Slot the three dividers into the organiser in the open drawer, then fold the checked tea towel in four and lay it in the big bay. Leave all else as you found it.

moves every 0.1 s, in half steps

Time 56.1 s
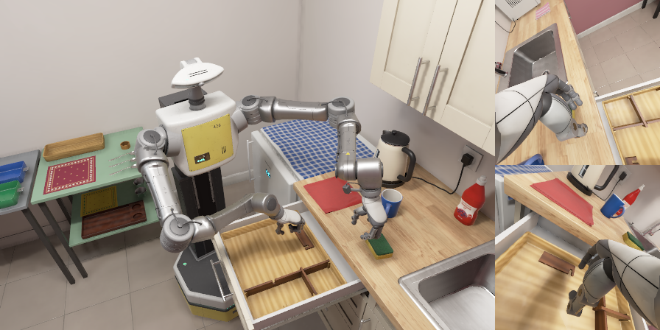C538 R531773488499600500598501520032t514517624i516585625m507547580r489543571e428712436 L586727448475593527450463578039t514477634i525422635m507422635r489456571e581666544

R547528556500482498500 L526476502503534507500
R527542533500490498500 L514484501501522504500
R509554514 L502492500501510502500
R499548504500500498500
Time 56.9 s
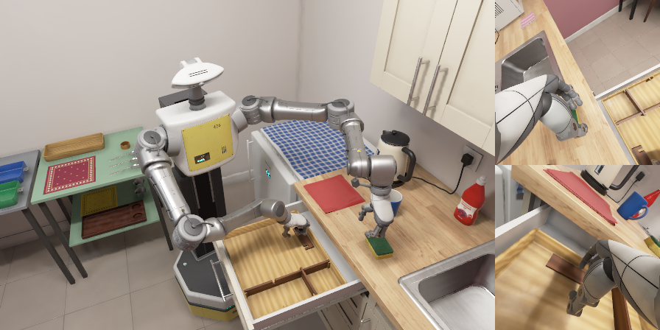C538 R536787494500600500596500527032t514517624i516585625m507547580r489543571e436721444 L589725448476592532462461584039t514477634i525422635m507422635r489456571e580666542

hold
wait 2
R496498499 L496496501
R494498499 L494496501
hold
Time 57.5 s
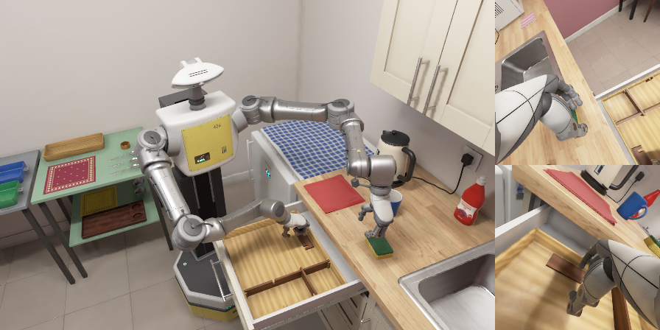C538 R536787494500600500596500527032t514517624i516585625m507547580r489543571e435721444 L589725448476592532462461584039t514477634i525422635m507422635r489456571e580666542

hold
hold
R495500503499498504500t499497503i500503503e511486498
R495500505499498506500t499495506i500506507e516480500 Le496496491
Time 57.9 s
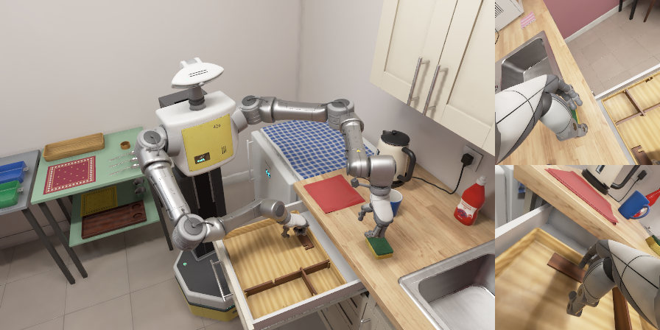C538 R535787494498600500596502528035t513515626i516587627m507547580r489543571e436720444 L589725448476592532462461584039t514477634i525422635m507422635r489456571e580666542

R497500505496500507500t498491509i501507509
R497500505496500509500t498492506i500507506
R497500505498498510500t499495503
R495502505498498510500i500502501
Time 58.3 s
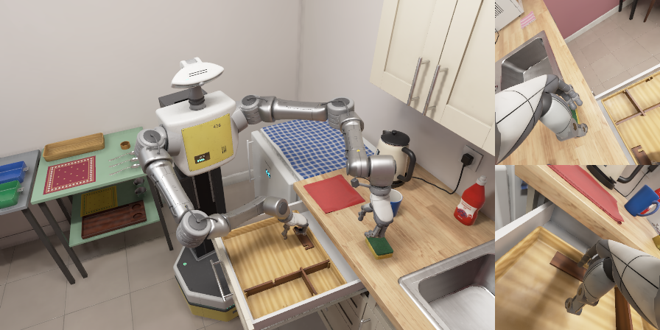C538 R535788495491600498596509528048t511507634i516595635m507547580r489543571e440716444 L589725448476592532462461584039t514477634i525422635m507422635r489456571e580665542

R495508505496500507500
R497512503497500503500
R498516501
R498520501
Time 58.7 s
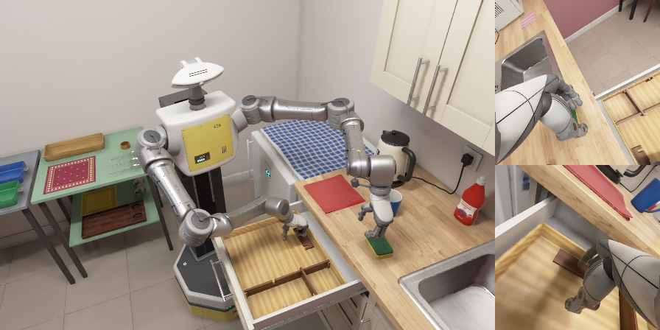C538 R534791495488599496595512528049t511506634i516596636m507547580r489543571e442716446 L589725448476592532462461584039t514477634i525422635m507422635r489456571e580665542

R498516501500500500500
R494510499
R483506494
R472506489
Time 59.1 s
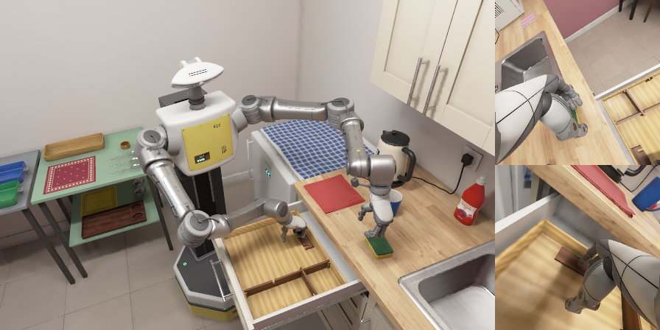C538 R533793495489599496595511528051t511506634i516599635m507547580r489543571e441718446 L589725448476592532462461584039t514477634i525422635m507422635r489456571e580665542

R462506485
R458504486i500495500
R460504487i500494500
R467504490i500494500
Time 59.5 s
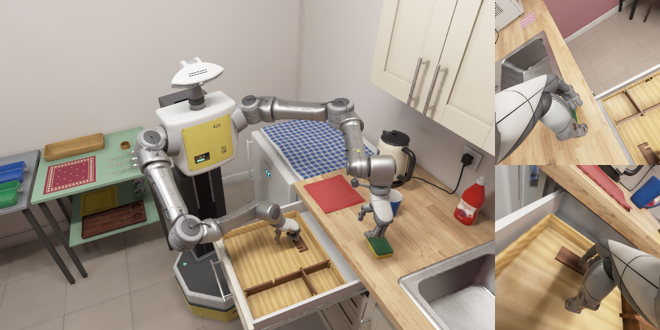C538 R526793492490599497595511528050t511506634i516598635m507547580r489543571e434719442 L589725448476592532462461584039t514477634i525422635m507422635r489456571e580665542

R479504495i500494501
R490504498i501494501
hold
Ri501493501
R494504499t501503498i501494500
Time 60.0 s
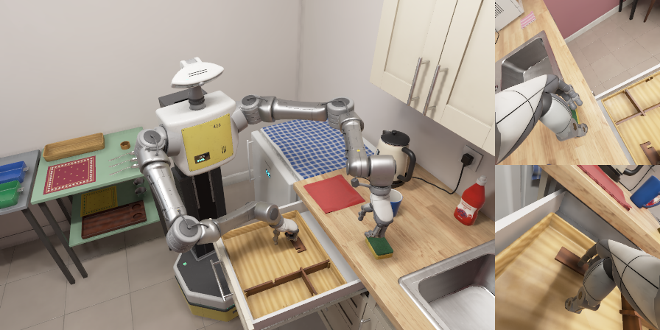C538 R525793491490599497595511528050t511506634i516598635m507547580r489543571e432719441 L589725448476592532462461584039t514477634i525422635m507422635r489456571e580665542

R494498499t501506495i500493497
R494492499i500490494
R500480502t501505495i500495495
R505474503500500498500t501504495i500497495e512478494
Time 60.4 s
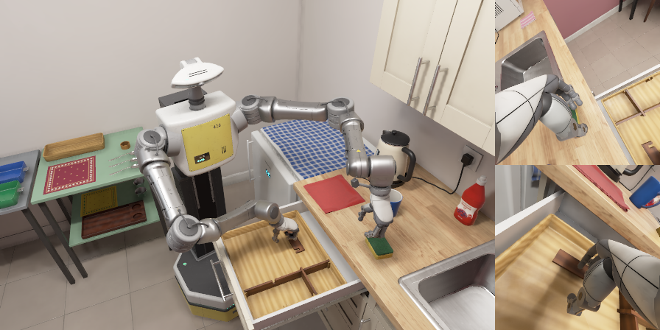C538 R525790491489599496595512528037t513514628i516588629m507547580r489543571e432717441 L589725448476592532462461584039t514477634i525422635m507422635r489456571e580665542

R515478506501500494500t501504497i500500499e511486498
R525484506502500492500t500504501i500496500m500500499r500500499e511502507
R533490508505500489500t500499500i500499498m500500501r500500501e512510511
R535492508505500489500t499500500i500499500m500500501r500500501e511514513
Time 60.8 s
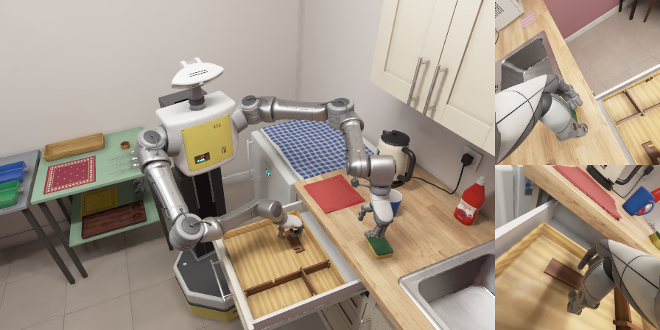C538 R530788492494600498596506528032t514517627i516585628m507547580r489543571e435717441 L589725448476592532462461584039t514477634i525422635m507422635r489456571e580665542

R527494506502500490500t500503500i501497500m500500499r500500499e509514512
R517496506502500492500t500500499i500500498m500500499r500500499
R507496504t499500500i500500499
Rt500503499i500497499m500500499r500500499
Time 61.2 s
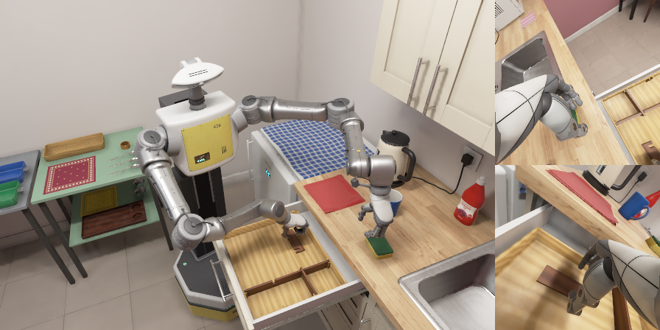C538 R535787494499600500596501528032t514517626i517584626m507547579r489543571e436719443 L589725448476592532462461584039t514477634i525422635m507422635r489456571e580665542

Rt500499499i500500499m500500501r500500501
Rt500501500i500499500m500500501
Rt500504500i500496499m500500498r500501498
R496502499t500499499i500501499m500500501r500501500
R496506499m500500501r500500501
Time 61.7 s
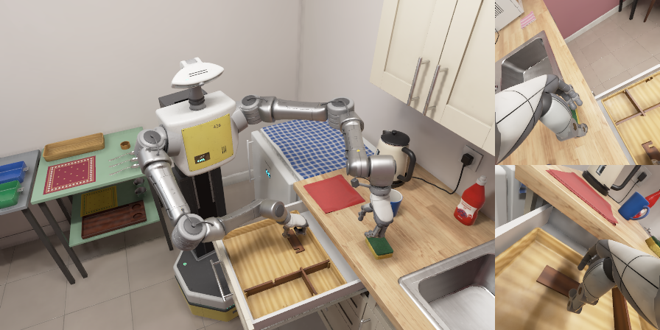C538 R535787493499600500596501528027t514520625i517581625m507547579r489544570e436719443 L589725448476592532462461584039t514477634i525422635m507422635r489456571e580665542

R496514499500502498500
R498522501
R498534501
R496540499
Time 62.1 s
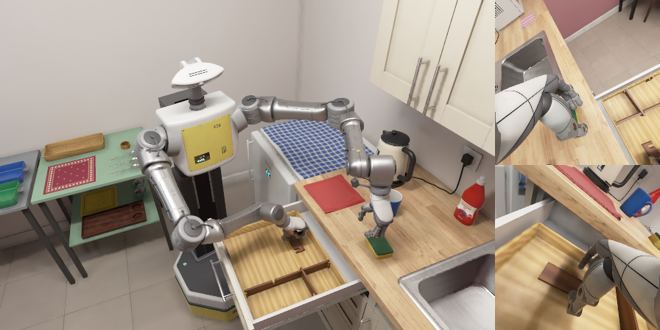C538 R535792493500600500596500527032t514517624i517584625m507547580r489544572e435723445 L589725448476592532462461584039t514477634i525422635m507422635r489456571e580665542

R496534501
R498526501
R498516500
R498508500
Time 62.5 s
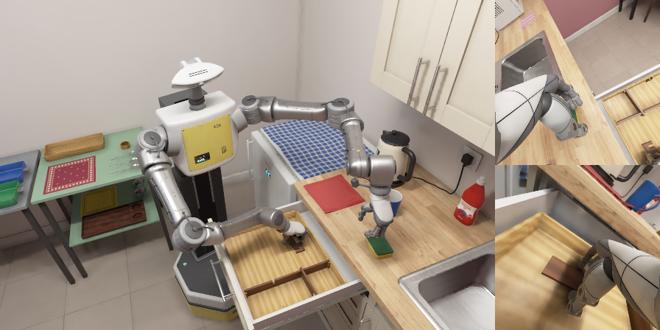C538 R535798493500600500596500528032t514517624i517584625m507547580r489544572e434727447 L589725448476592532462461584039t514477634i525422635m507422635r489456571e580665542

hold
R496506499i499501501
hold
hold
Rt501502499i500499499
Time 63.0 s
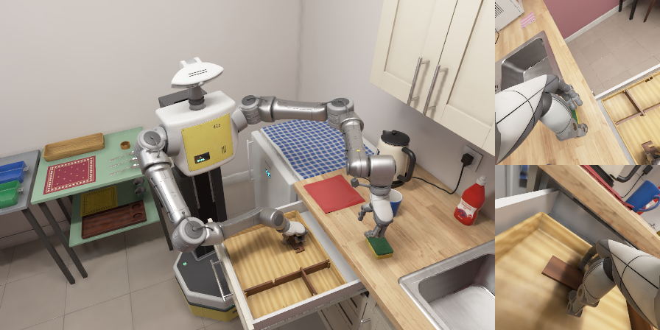C538 R535798493500600500596500528032t514517623i516584625m507547580r489544572e434727447 L589725448476592532462461584039t514477634i525422635m507422635r489456571e580665542

Rt501505499i500495499
hold
Rt501505500i501495500
Ri501495500
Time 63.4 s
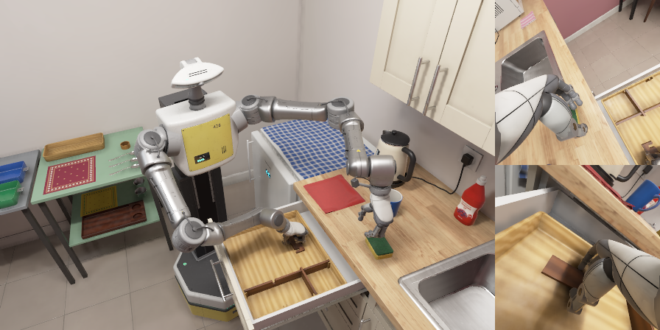C538 R535799493501600500596499528026t515521622i517580623m507547580r489544572e434727447 L589725448476592532462461584039t514477634i525422635m507422635r489456571e580665542

hold
Ri500495500
Rt500499500i500499500
Rt500503499i500497499m500500499r500500499
Rt500507499i501494499m500500496r500500497
Rt500509499i501492498
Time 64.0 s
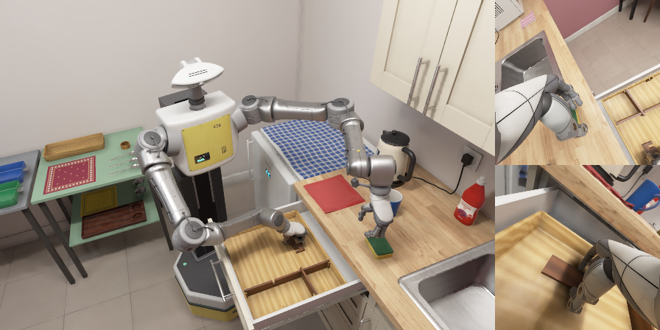C538 R535799493500600500596500527024t515522622i517577623m507547580r489544571e434727447 L589725448476592532462461584039t514477634i525422635m507422635r489456571e580665542

R496498501t500508499m500500497r500500497
R496492501t500509499i501491498m500500497r500500497
R498480501t500508499m500500497r500500497
R498466501t500509498m500500497r500500497
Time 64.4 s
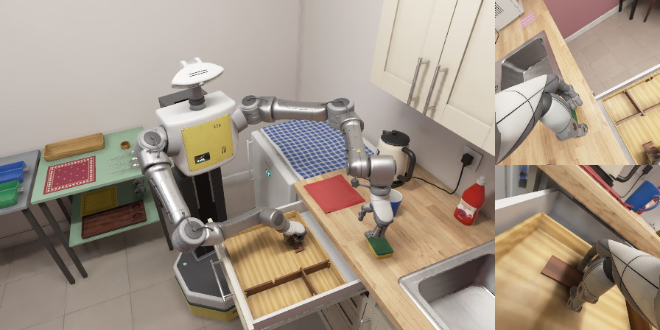C538 R535797493500600500596500527021t515524622i517575623m507547574r489544566e434726447 L589725448476592532462461584039t514477634i525422635m507422635r489456571e580665542

R496448499498502500500t500509498i501492498m500500497r500501497 L494496501
R495432495499504498500t500510498m500500497r500501497e499462477 L490496500
R488428479500512492500t500510498m500500497r500501497e477476474 L477498493504498499500
R479430456501524486500t500510497m500500497e451498474 L460498485510496500500
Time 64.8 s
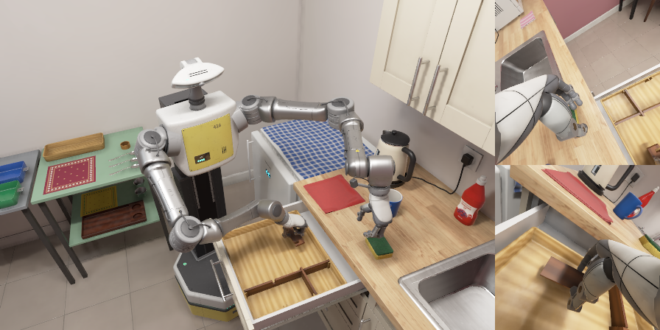C538 R534784491503600499597497523021t515524623i517575623m507547571r489545563e432721442 L587725447475591533462460583039t514477634i525422635m507422635r489456571e580665541

R469434439500534482500t500510497m500501498r500501498 L442496476514496501500
R463438428499540477500t500509497m500501498 L432496474516496502500
R464442424500544475500t500509498r500501499 L430496474516494502500
R466442424500544475500t500509498r500501499 L432498476516494502500
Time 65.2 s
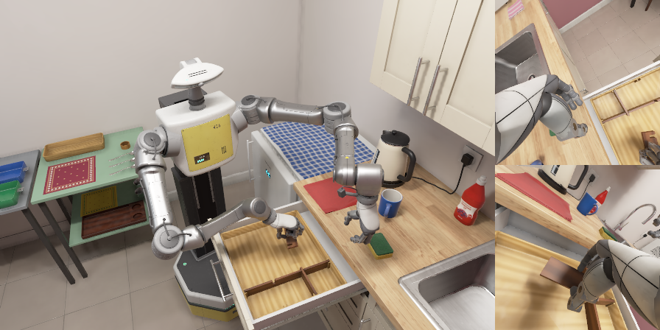C538 R528770476519598497598481494021t515524622i517575623m507548568r489546561e415727439 L573724442473586542459450576039t514477634i525422635m507422635r489456571e574664530

R466442424497544477500t500510498 L432498476516494504500
R464444424495544476500t500510497e447528508 L432496474513494505500e454498440
R466444426491544477500t500510497e461524509 L428498473511494507500
R466442426487546478500t500510497e475522513 L426496475510494510500
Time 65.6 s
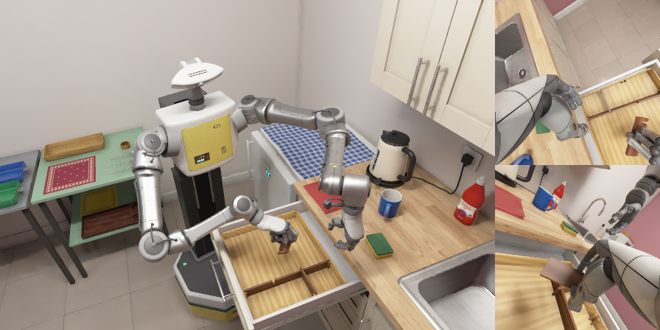C538 R522757459533593485586464464021t515524622i517575623m507548568r489547560e403733440 L558724436467580550458441569039t514477634i525422635m507422635r489456571e565663519

R467442429484546480500t500509498 L428498475509492512500
R469444429484544480500t500509498 L428498475507492512500
R471444430484544480500t500510497 L428498475507492514500
R471446432486544482500t500510497e507508506 L429500477507492514500
